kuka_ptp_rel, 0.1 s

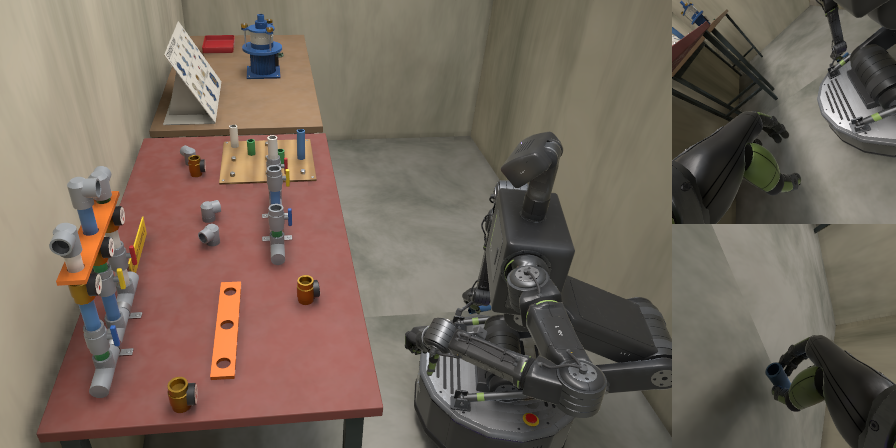R joints -6 45 -79 67 -5 -66 134, 29 -470 76, -39 -24 -89, 53 -85 -1, 21, tips 15 29 124, 23 65 125, 6 64 125, -10 41 57, -22 41 52. L joints 73 104 -77 132 120 -60 -52, 267 305 574, -1 0 -100, -30 95 0, 57, tips 15 -11 124, 24 -82 126, 6 -83 125, -10 -40 66, -21 -39 59. Torso joints 14. Base. Camera 366 1356 1702, 11 -81 -57, -99 -15 2

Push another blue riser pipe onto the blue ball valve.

R: PTP_REL {A1 -0.34, A2 1.29, A3 0.21, A4 2.44, A5 0.07, A6 -1.13, A7 -0.07}
R: GRIP(5.7)
L: GRIP(57.0)
